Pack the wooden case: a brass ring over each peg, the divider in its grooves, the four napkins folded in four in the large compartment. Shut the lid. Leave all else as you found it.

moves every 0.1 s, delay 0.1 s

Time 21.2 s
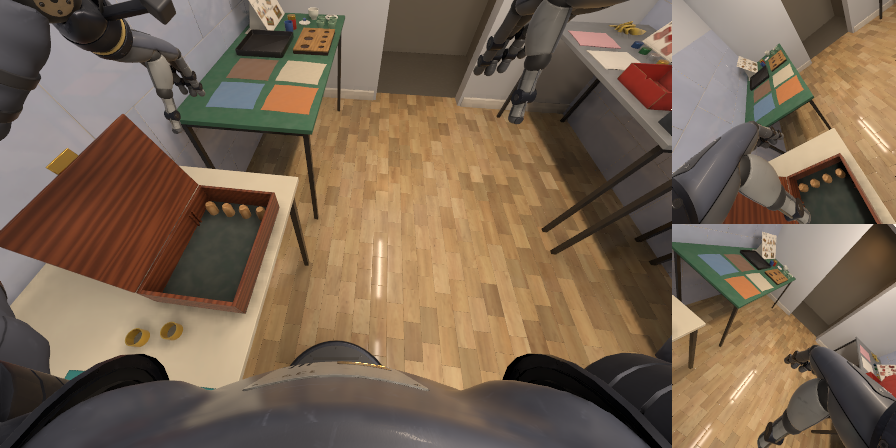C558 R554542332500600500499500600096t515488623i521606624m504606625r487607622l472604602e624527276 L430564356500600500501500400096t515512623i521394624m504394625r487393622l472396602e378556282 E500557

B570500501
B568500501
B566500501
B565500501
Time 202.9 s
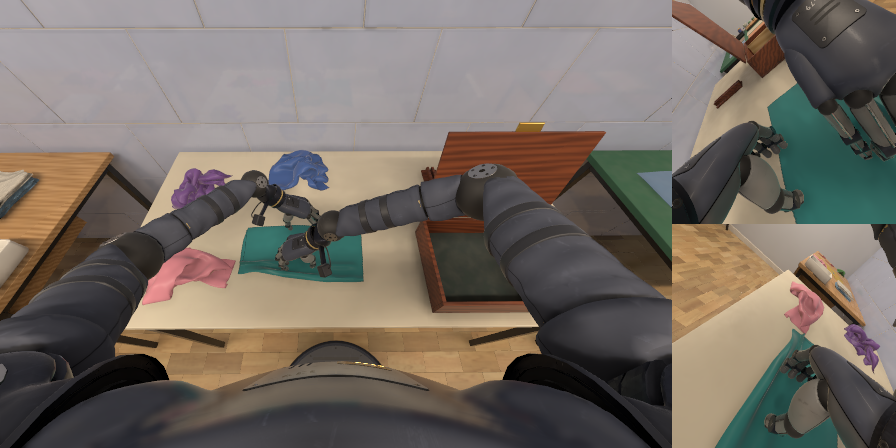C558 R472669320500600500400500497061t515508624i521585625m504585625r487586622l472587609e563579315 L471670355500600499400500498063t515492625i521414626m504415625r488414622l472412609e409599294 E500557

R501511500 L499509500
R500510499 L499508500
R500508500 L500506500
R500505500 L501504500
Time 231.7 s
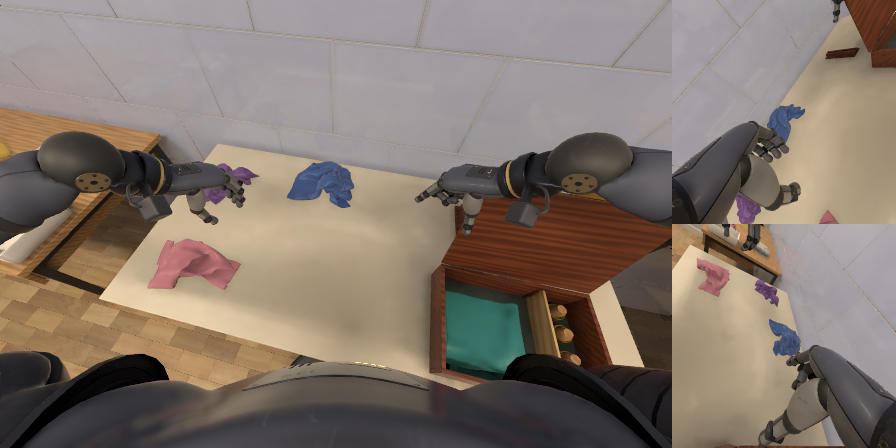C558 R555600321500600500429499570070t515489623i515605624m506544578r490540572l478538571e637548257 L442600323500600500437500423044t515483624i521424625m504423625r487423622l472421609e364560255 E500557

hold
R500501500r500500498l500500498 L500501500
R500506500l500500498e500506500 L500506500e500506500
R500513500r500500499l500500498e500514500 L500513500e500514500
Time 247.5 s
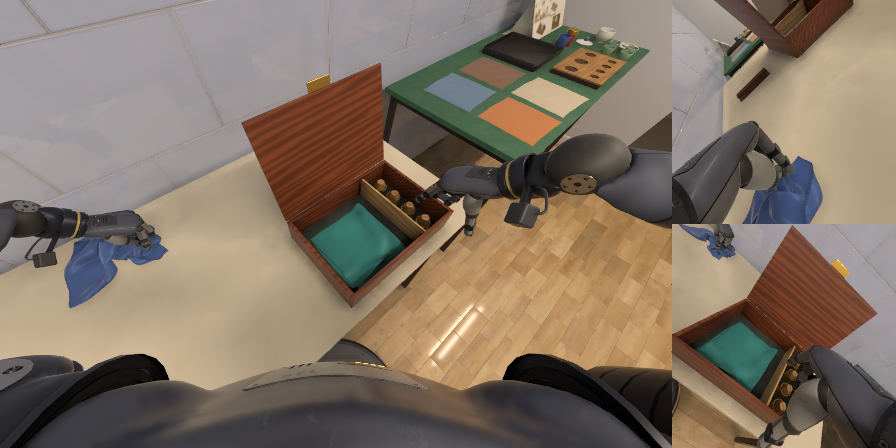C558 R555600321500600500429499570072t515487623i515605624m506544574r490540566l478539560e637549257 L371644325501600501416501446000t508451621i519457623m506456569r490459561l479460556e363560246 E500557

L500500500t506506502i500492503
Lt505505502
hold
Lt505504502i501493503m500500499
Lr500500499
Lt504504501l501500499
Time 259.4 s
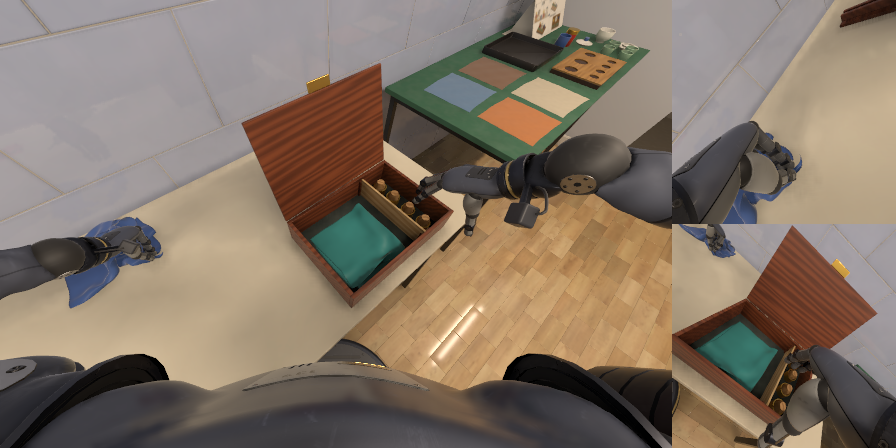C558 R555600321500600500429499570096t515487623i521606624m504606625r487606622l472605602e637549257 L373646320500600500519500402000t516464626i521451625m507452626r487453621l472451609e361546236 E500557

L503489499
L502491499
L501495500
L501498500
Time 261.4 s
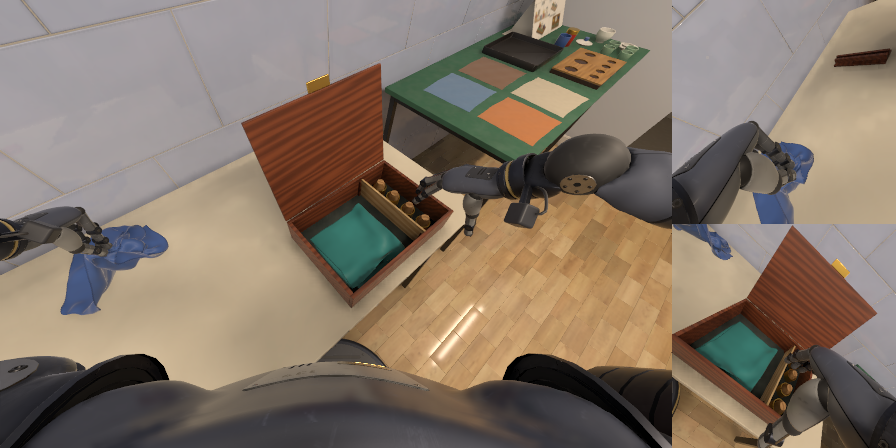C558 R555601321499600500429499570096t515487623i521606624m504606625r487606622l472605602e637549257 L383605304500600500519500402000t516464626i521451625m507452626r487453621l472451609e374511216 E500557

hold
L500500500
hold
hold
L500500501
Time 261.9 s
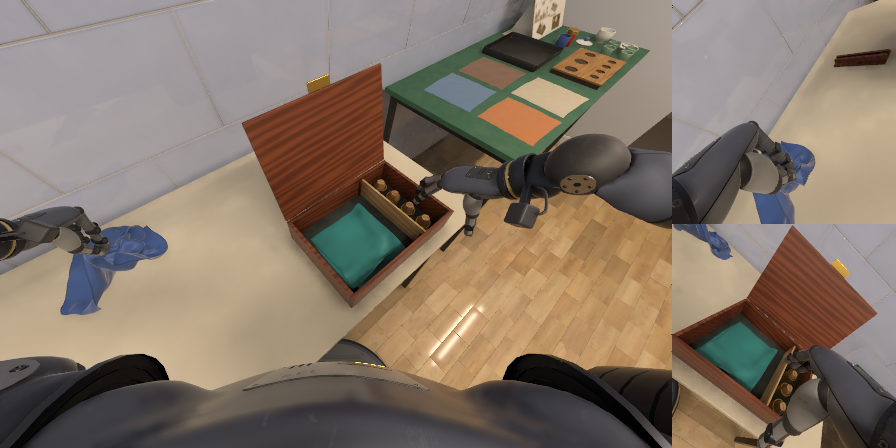C558 R555601321500600500429499570096t515487623i521606624m504606625r487606622l472605602e637549257 L383605304500600500519500402000t516464626i521451625m507452626r487453621l472451609e374511216 E500557

L500500502 B498500499
L500500504 B496500499
L500499504 B495500500
L499499506e496507502 B493500500
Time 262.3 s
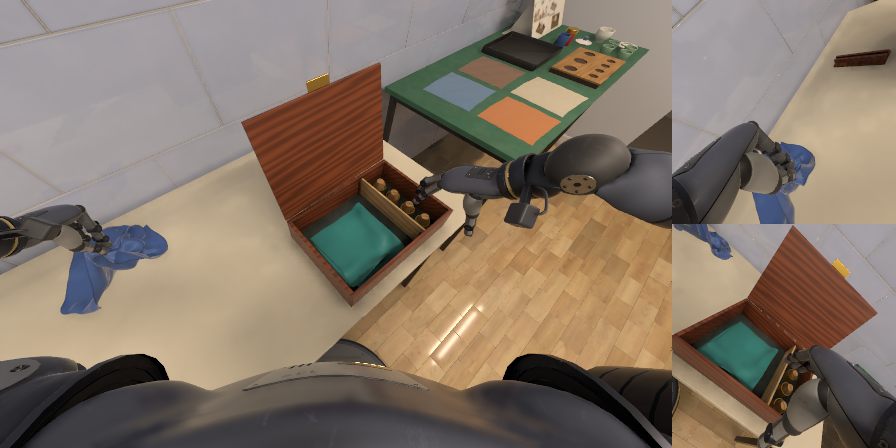C558 R555601321500600500429499570096t515487623i521606624m504606625r487606622l472605602e637549257 L383605305500600500519500402000t516464626i521451625m507452626r487453621l472451609e374511217 E500557

L499500508e495508504 B491500500
L500500510 B490500500
L500500511 B489500500
R500500500 L500500513 B487500500
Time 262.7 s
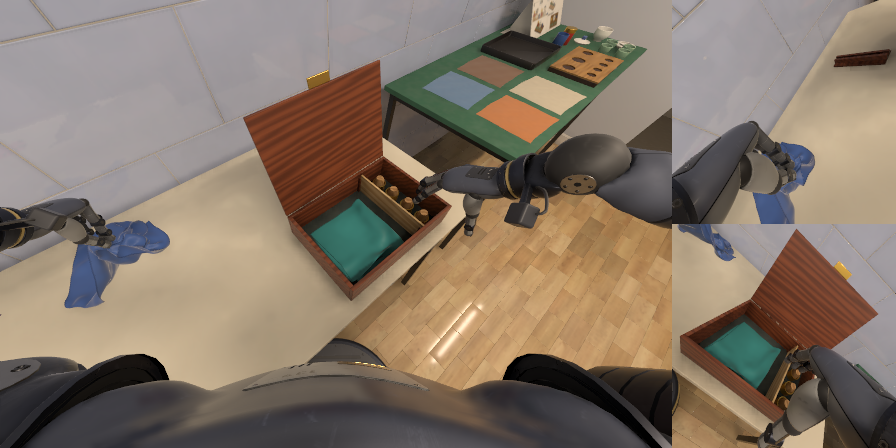C558 R555600321500600500429499570096t515487623i521606624m504606625r487606622l472605602e637549257 L383605310500600500519500402000t516464626i521451625m507452626r487453621l472451609e371514220 E500557

L500499514 B486500500
L500500514 B486500500
L500500515 B485500500
L500500515 B484500500
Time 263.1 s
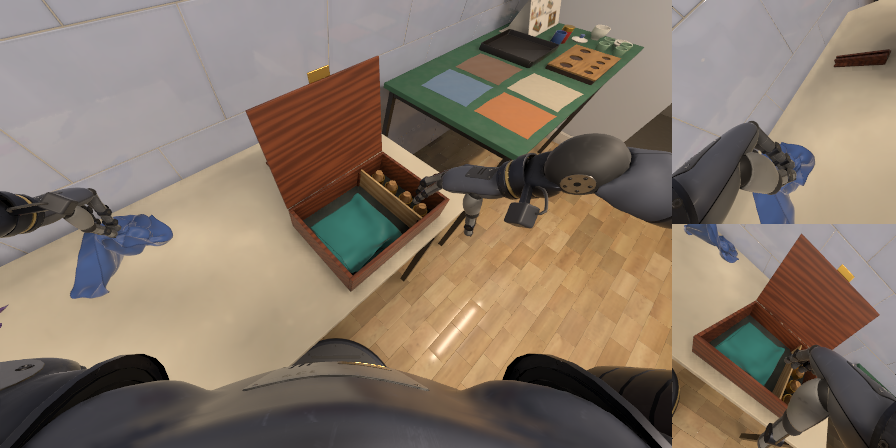C558 R555600321500600500429499570096t515487623i521606624m504606625r487606622l472605602e637549258 L383605315500600500519500402000t516464626i521451625m507452626r487453621l472451609e369517224 E500557

L500500516 B484500500
L501499516 B484500500
L500499516 B484500500
L500500515 B484500500
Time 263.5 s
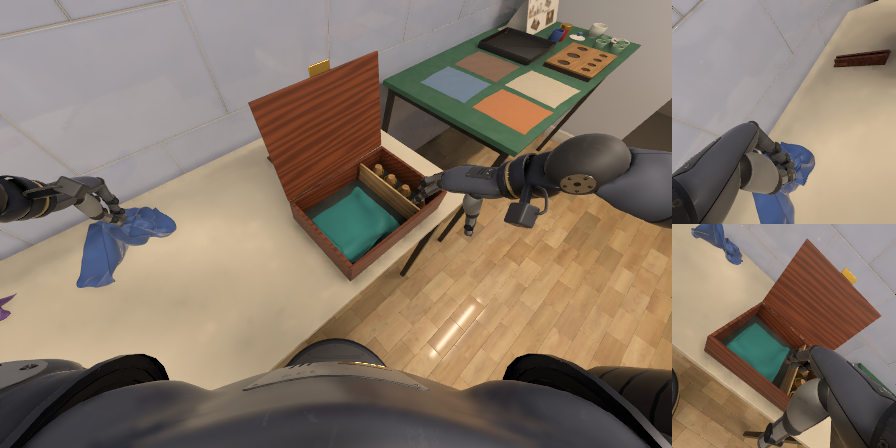C558 R555600321500600500429499570096t515487623i521606624m504606625r487606622l472605602e637549257 L383605323500600500519500402000t516464626i521451625m507452626r487453621l472451609e366524229 E500557

L500500515 B485500500
L500500514 B486500500
L500500513 B487500500
L500500512 B488500500
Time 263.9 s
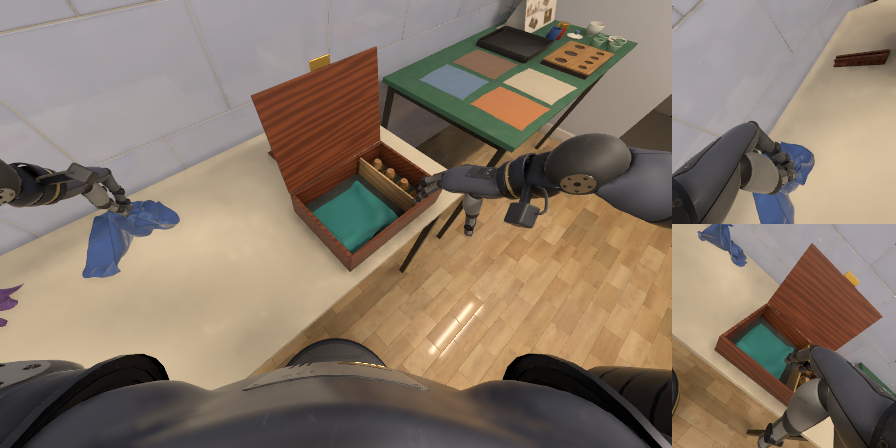C558 R555600321500600500429499570096t515487623i521606624m504606625r487606622l472605602e637549258 L383605329500600500519500402000t516464626i521451625m507452626r487453621l472451609e364530233 E500557

L500500511 B489500500
L500500510 B490500500
L500499508 B492500500
L500500506 B494500500
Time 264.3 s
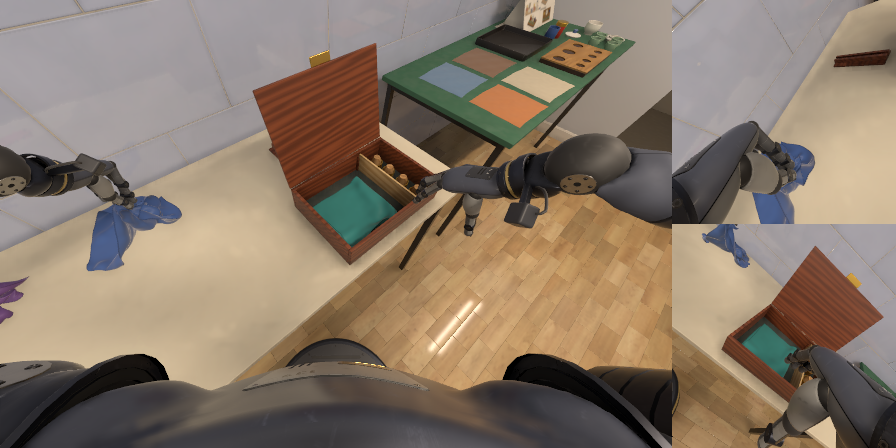C558 R555600321500600500429499570096t515487623i521606624m504606625r487606622l472605602e637549258 L383605334500600500519500402000t516464626i521451625m507452626r487453621l472451609e363536236 E500557

L500500505 B496500500
L500500503 B497500500
hold
L501500500 B500500501
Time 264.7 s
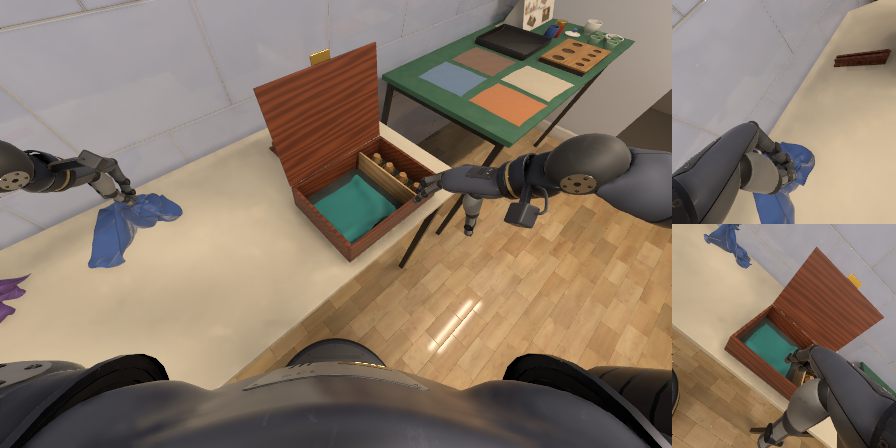C558 R555600321500600500429499570096t515487623i521606624m504606625r487606622l472605602e637549257 L382605335500600500519500402000t516464626i521451625m507452626r487453621l472451609e362539236 E500557

R499500500 B500500502
R498500501 L502500501 B500500504
R498500501500499500500 L502500502500501500500 B500500505
R498500501 L502500503 B500500506
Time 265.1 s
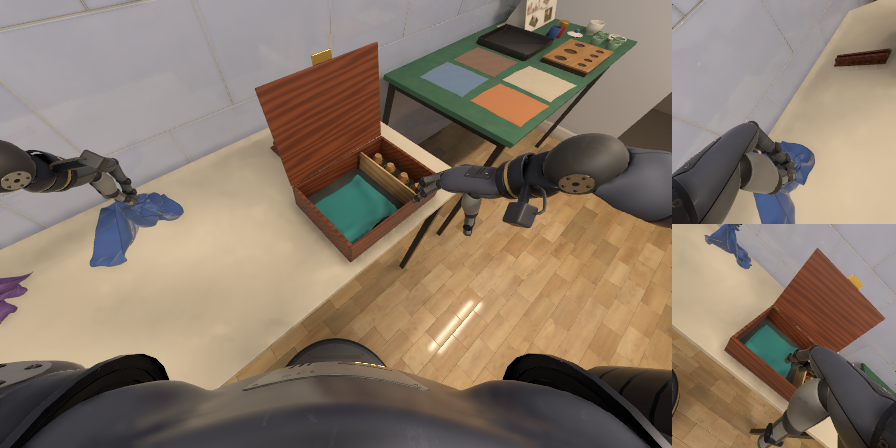C558 R554600321500600500429499570096t515487623i521606624m504606625r487606622l472605602e637548257 L383605335500600500519500402000t516464626i521451625m507452626r487453621l472451609e362539237 E500557

R498500501 L503500503500501500500 B500500507
R498500501 L505500504 B500500509
R498500501500499500500 L506500505500501500500 B500500510
R498500501 L506500506500502500500 B500500511
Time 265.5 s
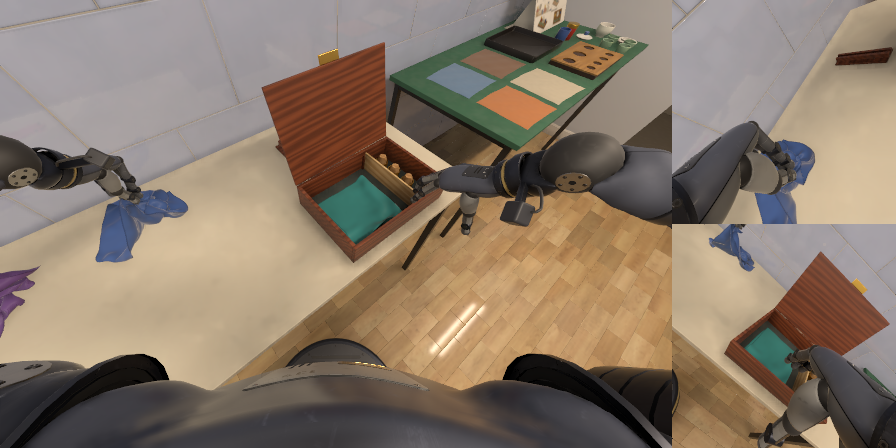C558 R553601322500600500428499569096t515487623i521606624m504606625r487606622l472605602e636548259 L385605337500600500517500402000t516464626i521451625m507452626r487453621l472451609e362543239 E500557

R498500501 L507499508500502500500 B500500512
L508499508500502500500 B500500513
R499500501 L510500509501502500500 B500500514
R499500501500499500500 L511500510500502500500 B500500515
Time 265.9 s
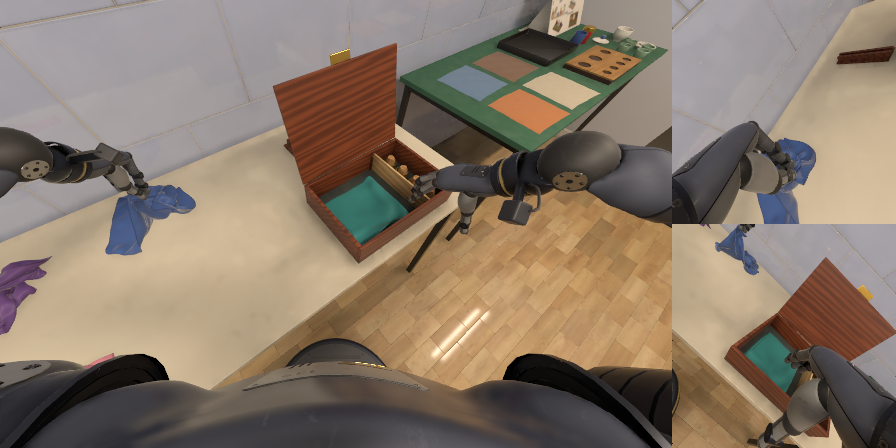C558 R553601322500600500427499569096t515487623i521606624m504606625r487606622l472605602e637548259 L388605340500600500514500401000t516464626i521451625m507452626r487453621l472451609e362549242 E500557

R498500501 L512500510500503500500 B500500516
R498500501 L513500511500503500500 B500500517
R498499501 L513500511500503500500 B500500518
L514500512500503500500 B500500519
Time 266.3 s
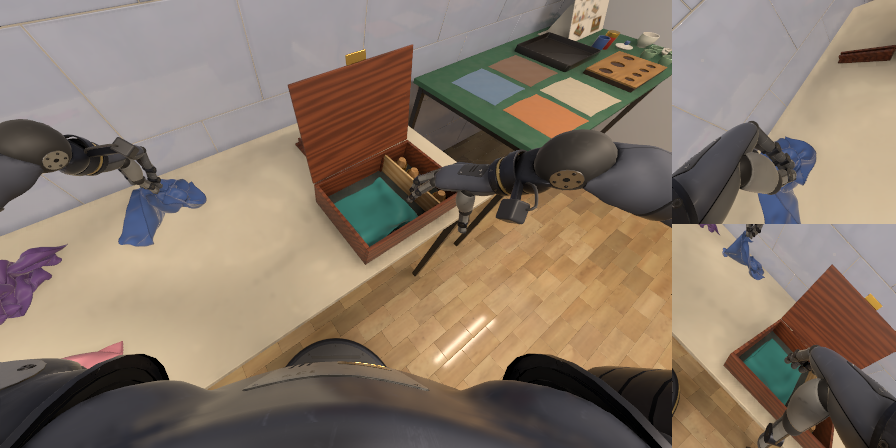C558 R552601323500600500427499568096t515487623i521606624m504606625r487606622l472605602e636548260 L394605345500600500510500401000t516464626i521451625m507452626r487453621l472451609e363559247 E500557

R499500500500499500500 L515500512500504500500 B500500520
R499500501 L517500513500504500500 B500500520
R499500501 L518500514500504500500 B500500521
R499500500 L519500514500504500500 B500500522
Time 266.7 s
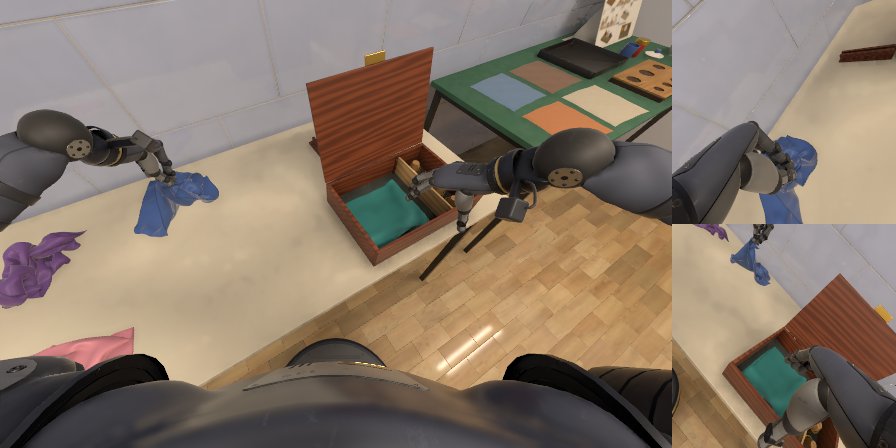C558 R551600323500600500426500568096t515487623i521606624m504606625r487606622l472605602e636548261 L400605351500600500505500400000t516464626i521451625m507452626r487453621l472451609e366569255 E500557

R498500500 L519500513501504500500 B500500523
L520500513501504500500 B500500523
L520500513500504500500 B500500523
R500500500 L522499514500504500500 B500500523
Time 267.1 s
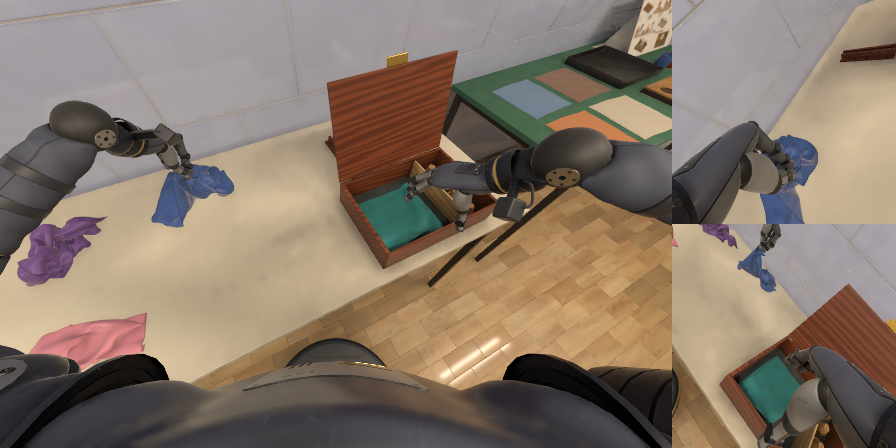C558 R551600323500600500426500568096t515487623i521606624m504606625r487606622l472605602e636548262 L410606358500600500498500400000t516464626i521451625m507452626r487453621l472451609e371577265 E500557

R500500501500499500500 L523499514500505500500 B500500524
R499500501 L522500513500505501500 B500500524
L523500513500504500500 B500500525
L524500513500504500500 B500500525
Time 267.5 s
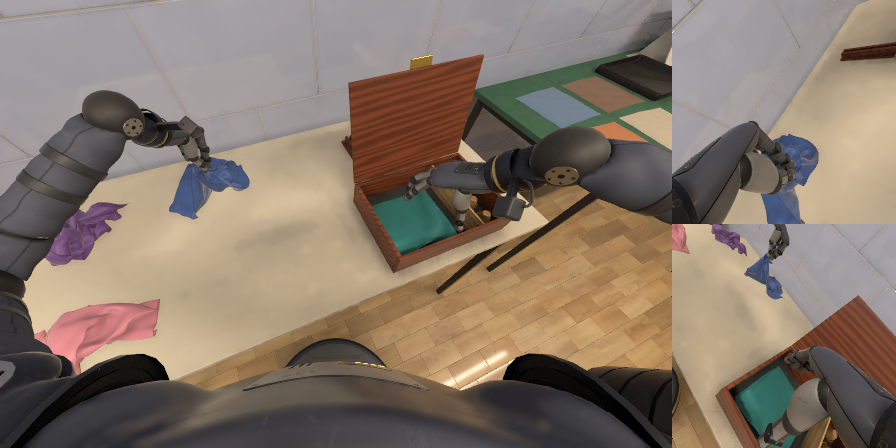C558 R550600323500600500426500567096t515487623i521606624m504606625r487606622l472605602e635548263 L420605364500600500491500400000t516464626i521451625m507452626r487453621l472451609e377581274 E500557

L524500512501505500500 B500500525
L525500512501505500500 B500500524
L525500512500505500500 B500500524
L525499511500505500500 B500500524
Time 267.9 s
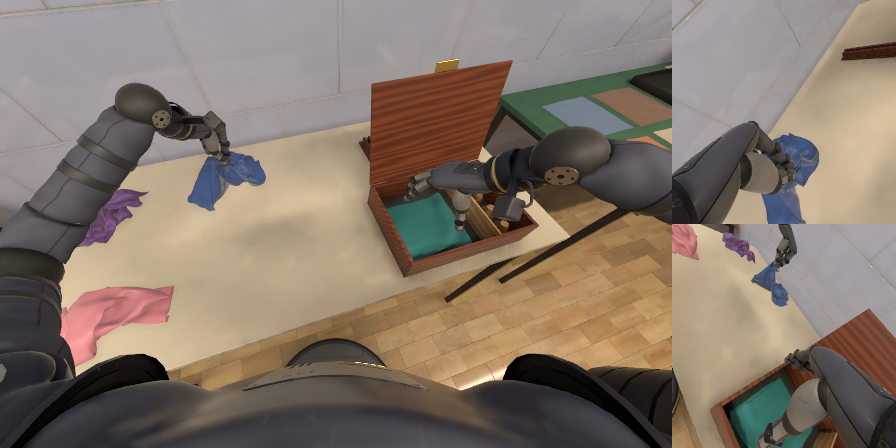C558 R551600323500600500426500567096t515487623i521606624m504606625r487606622l472605602e636548262 L430606369500600500484500401000t516464626i521451625m507452626r487453621l472451609e383584282 E500557

L525500510500505500500 B500500524
L525499510500504500500 B500500524
L525500509500504500500 B500500524
L525500509501505500500 B500500523
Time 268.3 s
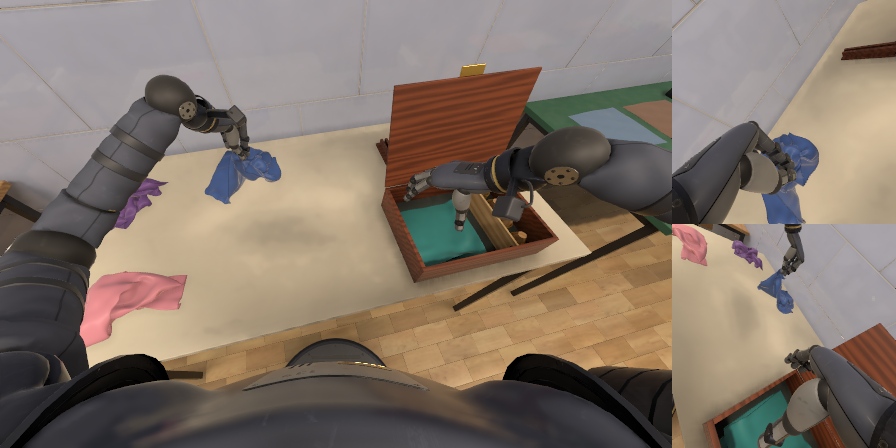C558 R550600323500600500426500567096t515487623i521606624m504606625r487606622l472605602e635548263 L442605374500600500476500403000t516464626i521451625m507452626r487453621l472451609e391585290 E500557

R501500499 L525500509501505500500 B500500522
L525499508500504500500 B500500522
R501500499 L524499507500504499500 B500500522
L523500507500504499500 B500500521
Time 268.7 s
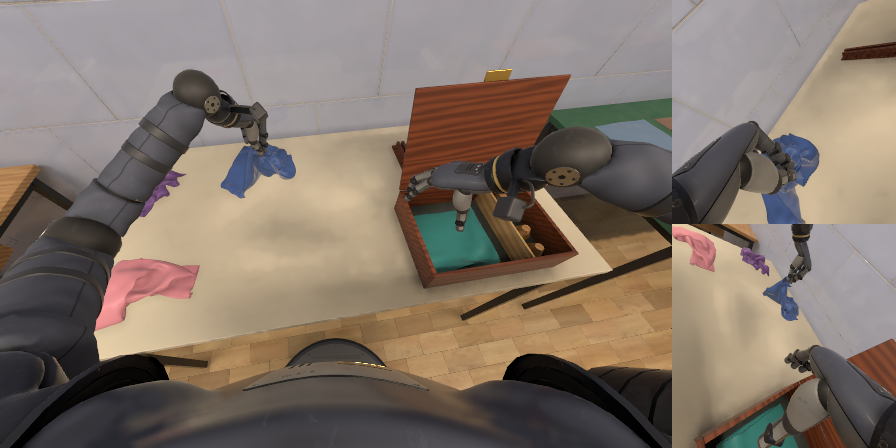C558 R551600323500600500426500567096t515487623i521606624m504606625r487606622l472605602e635548262 L453605378500600500469500405000t516464626i521451625m507452626r487453621l472451609e399586296 E500557

R501500499500501500500 L523500506500504500500 B500500520
L523500506500504500500 B500500519
R502500499 L522499505501504500500 B500500518
L521499504501504500500 B500500517
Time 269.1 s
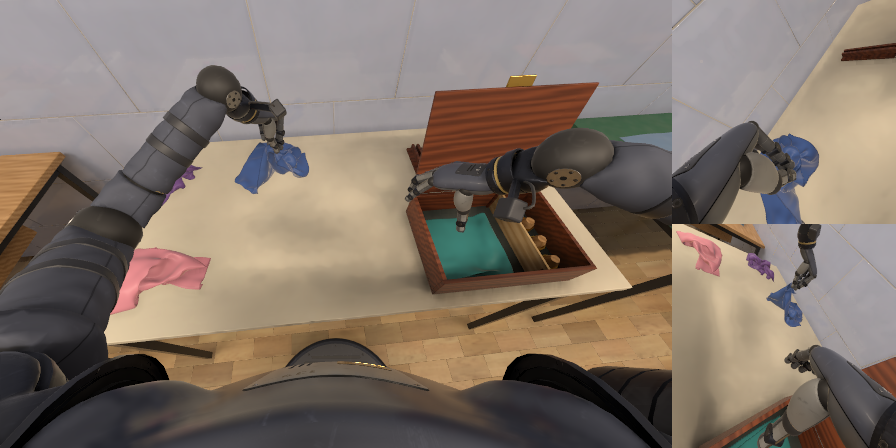C558 R551600323500600500426500568096t515487623i521606624m504606625r487606622l472605602e636548261 L462605380500600500464500407000t516464626i521451625m507452626r487453621l472451609e404586300 E500557

R501500499 L520500504500504500500 B500500517
R501500499 L519500504500503500500 B500500516
R501500499500501500500 L518500503500503500500 B500500515
R502499499 L518500502500503500500 B500500513
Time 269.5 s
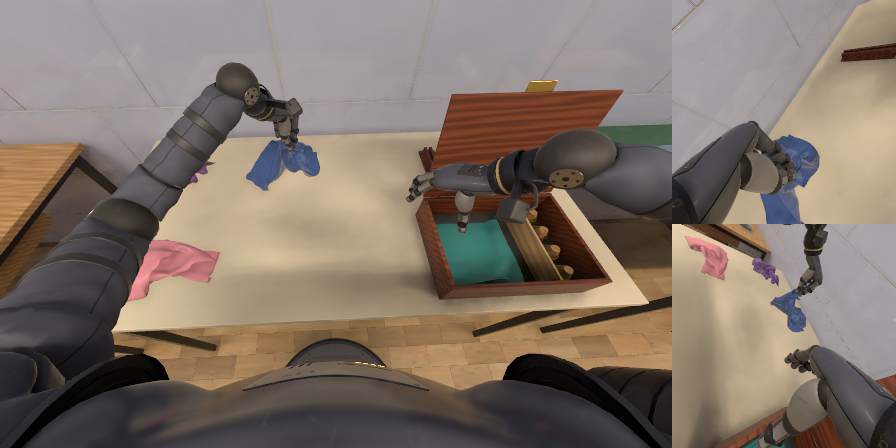C558 R552601322500600500427500568096t515487623i521606624m504606625r487606622l472605602e636548261 L472605382500600500458500409000t516464626i521451625m507452626r487453621l472451609e411585304 E500557

R502499499 L517500502500503500500 B500500512
R502500499 L515500502500503500500 B500500511
R502500499500501500500 L513499502500502500500 B500500510
L512499502500502500500 B500500509
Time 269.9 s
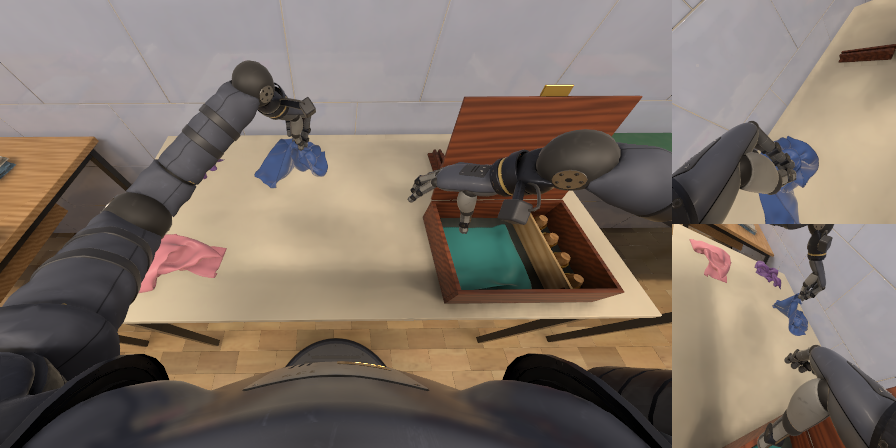C558 R553600322500600500427500569096t515487623i521606624m504606625r487606622l472605602e636548260 L478605383500600500455500411000t516464626i520451625m507452626r487453621l472451609e416585307 E500557

R502500499 L511499501500502500500 B500500508
R502500499 L510500500500502500500 B500500507
R502500499 L509500500 B500500505
R502500499500501500500 L508500501501501500500 B500500504
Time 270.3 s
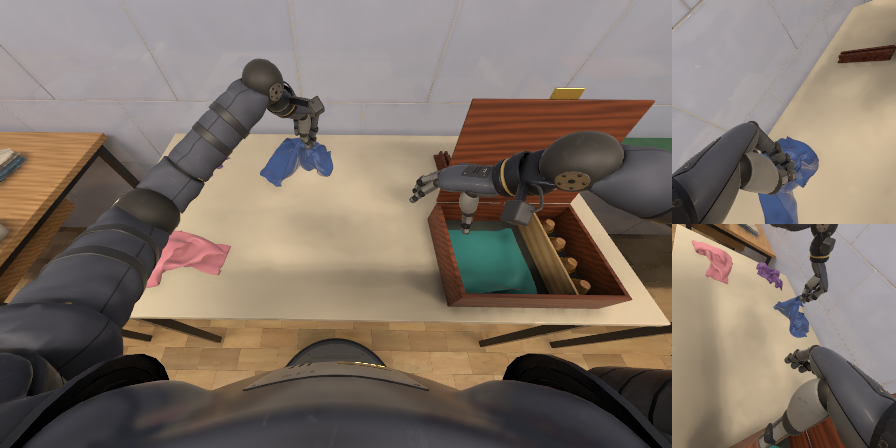C558 R554601322500600500427500569096t515487623i521606624m504606625r487606622l472605602e636549259 L483605384500600500452500412000t516464626i520451625m507452626r487453621l472451609e419584308 E500557

R502500498 L507500501501501500500
R502500498 L505500500500501500500 B500500501
R502499499 L503500500
R501499499500501500500 L502500500
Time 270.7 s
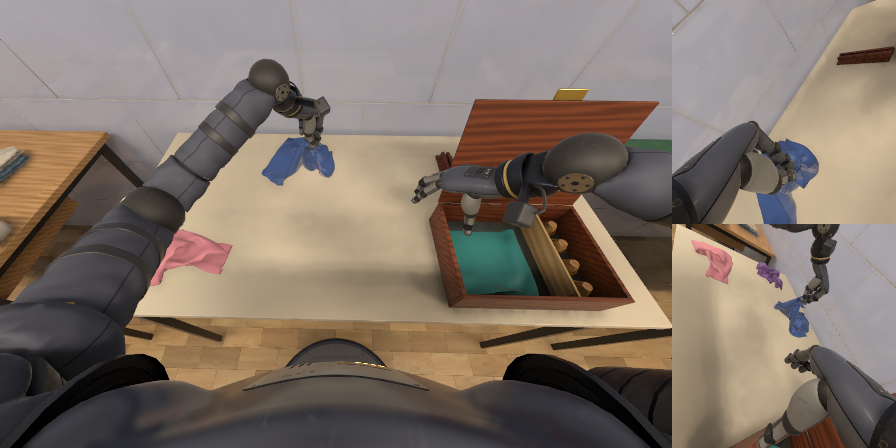C558 R554601321500600500428500569096t515487623i521606624m504606625r487606622l472605602e637549258 L485605384500600500451500413000t516464626i520451625m507452626r487453621l472451609e421584309 E500557

R501500499 L502500500500501500500
hold
L500499500
hold
